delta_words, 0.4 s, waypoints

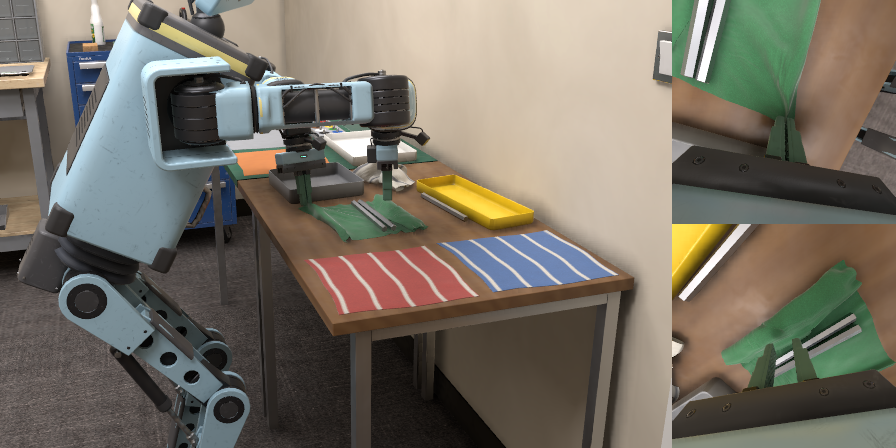R 113 547 1737, 3 100 1, -3 1 -100, 24. L -81 579 1789, 11 97 -22, -90 1 -44, 2. Base. Camera 1381, 0 34 94, 100 1 0

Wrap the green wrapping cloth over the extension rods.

R right 8 down 2 away 4 tipnear 1 ccw 10 tipleft 1 open 3 L right 0 tipaway 1 close 1 B500500500
